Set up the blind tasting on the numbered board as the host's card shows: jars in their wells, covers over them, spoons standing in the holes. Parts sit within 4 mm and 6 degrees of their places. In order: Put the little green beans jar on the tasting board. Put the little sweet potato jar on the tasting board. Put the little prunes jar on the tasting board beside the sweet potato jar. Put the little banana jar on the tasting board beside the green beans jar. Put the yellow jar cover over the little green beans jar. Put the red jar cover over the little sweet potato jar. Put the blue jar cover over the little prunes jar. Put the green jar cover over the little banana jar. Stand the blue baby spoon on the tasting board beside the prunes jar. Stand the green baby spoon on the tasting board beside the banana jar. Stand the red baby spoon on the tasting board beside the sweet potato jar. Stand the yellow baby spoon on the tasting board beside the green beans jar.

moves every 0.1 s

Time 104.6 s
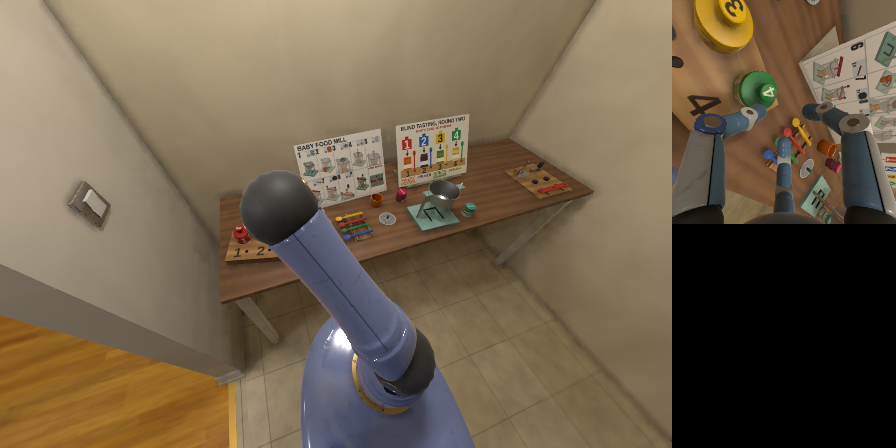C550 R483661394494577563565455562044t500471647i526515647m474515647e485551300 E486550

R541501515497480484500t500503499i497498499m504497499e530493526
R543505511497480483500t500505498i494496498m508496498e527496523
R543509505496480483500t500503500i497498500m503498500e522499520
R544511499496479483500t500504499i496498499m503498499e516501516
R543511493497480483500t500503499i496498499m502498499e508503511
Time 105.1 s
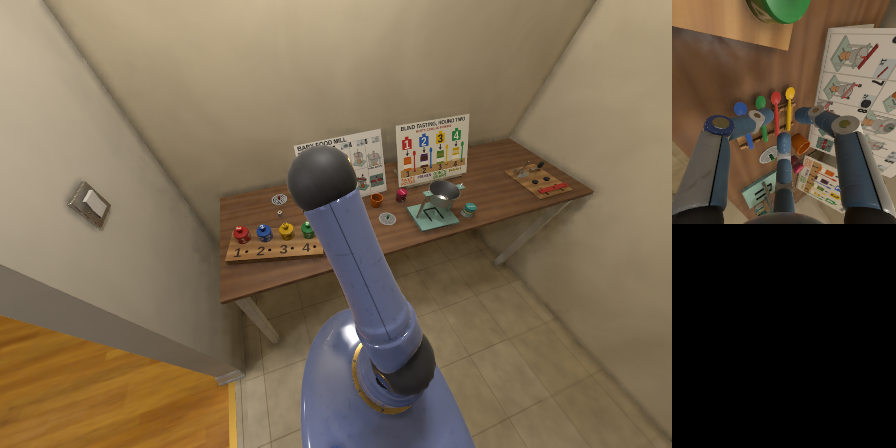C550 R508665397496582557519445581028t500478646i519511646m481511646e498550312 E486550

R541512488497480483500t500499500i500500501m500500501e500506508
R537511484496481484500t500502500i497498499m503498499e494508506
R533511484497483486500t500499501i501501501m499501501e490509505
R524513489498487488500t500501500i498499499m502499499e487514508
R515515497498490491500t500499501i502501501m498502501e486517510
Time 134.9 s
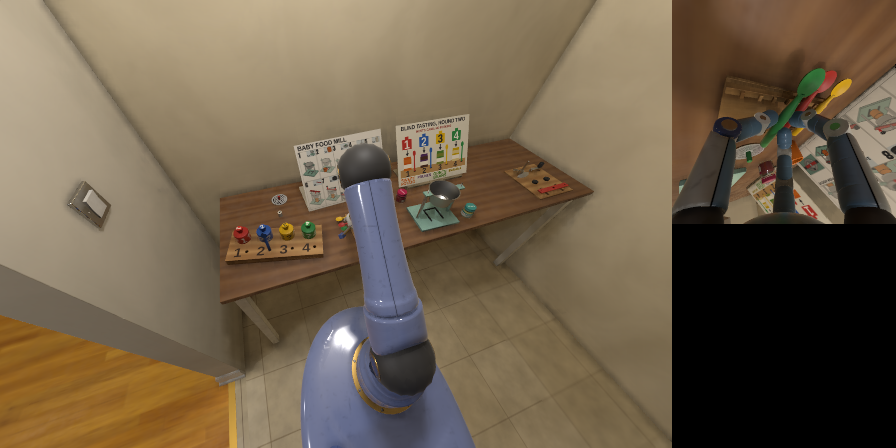C550 R524683407503585553471451582014t500484647i512508646m488507646e515561333 E486550

R493486496502491493500
R491490494502486489500i500497499m500497499
R492492494503483486500
R492494494503483484500
R491494495502483483500
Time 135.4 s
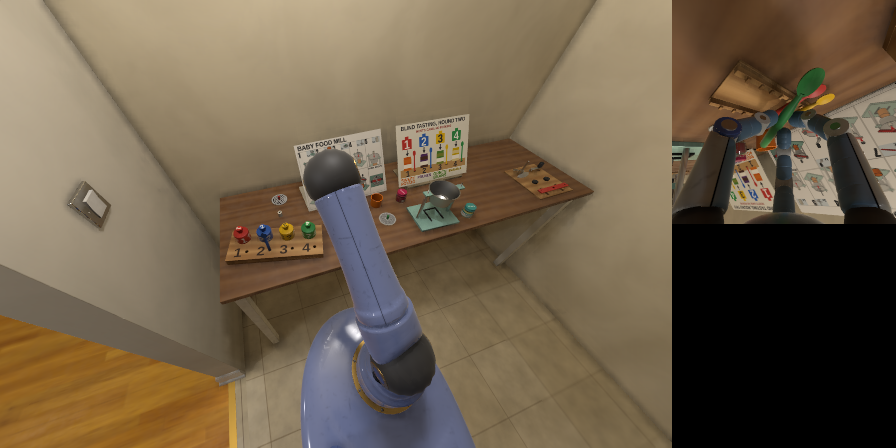C550 R520678404507581558438459566014t500484647i512507646m488507645e501559326 E486550

R491494494502482483500
R491495494502482483500
R491495494502483483500
R491495494502484482500
R491495494502484482500
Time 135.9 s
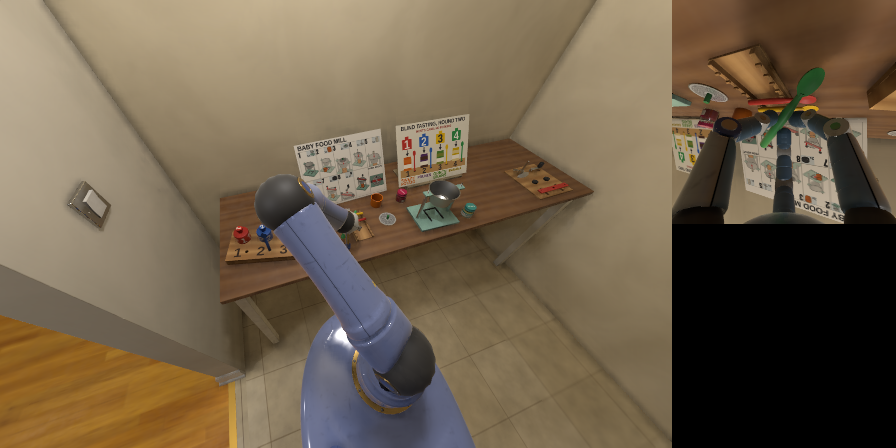C550 R514675401513576564410483539014t500483647i512507646m488507645e482565316 E486550

R491494494502484482500
R492494494501484482500
R491495495501485481500
R491495495501485481500
R491495494500485481500
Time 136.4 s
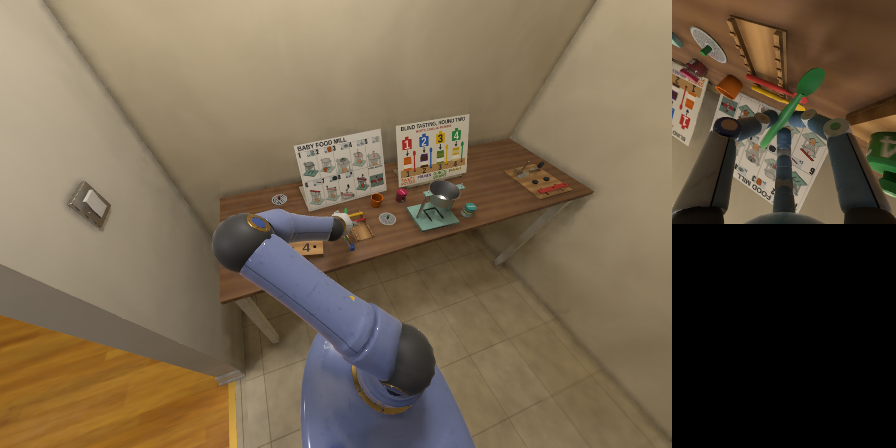C550 R510672398518569570402516509014t500483647i512507646m488507645e466574303 E486550

R491495494500486481500
R491495494500486480500
R491494494499486480500
R492494494499486480500
R492495494499487480500
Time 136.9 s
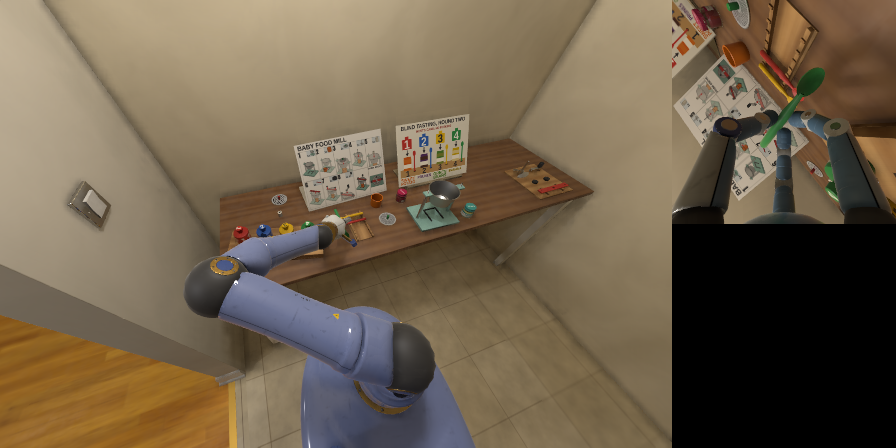C550 R505669394523563574416552483014t500483647i512507646m488507645e455585289 E486550

R491495494499487480500
R491495494499487480500
R491495494498488479500
R491495494498488479500
R490496494498488479500
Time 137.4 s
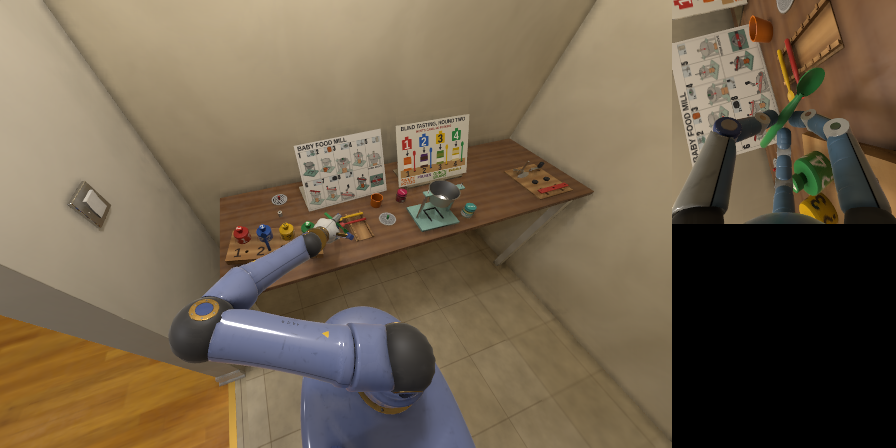C550 R500666391528555579449578463014t500483647i512507646m488507645e450596276 E486550

R491496494498489479500
R491496494497489478500
R491496494497490478500
R490496494497490478500
R490496494496490478500
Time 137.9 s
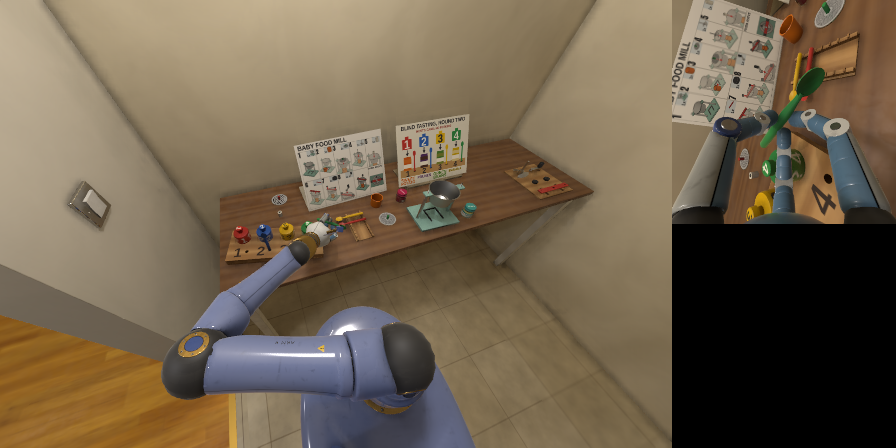C550 R494664387533547582494588453014t500483647i512507646m488507645e448603266 E486550

R491496494496491478500
R491496494496491478500
R491496494496492478500
R491496494496492478500
R490497494496492478500
